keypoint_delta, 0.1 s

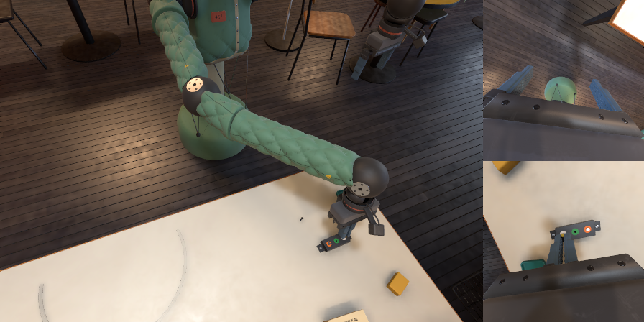R 319 670 245, 10 97 -24, -92 0 -38, 6. L 433 483 710, 0 100 0, -84 0 -54, 110. Camera 706, 5 82 57, 100 -6 0

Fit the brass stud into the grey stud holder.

R499503500495499498505499503 L500500500500500500500500500
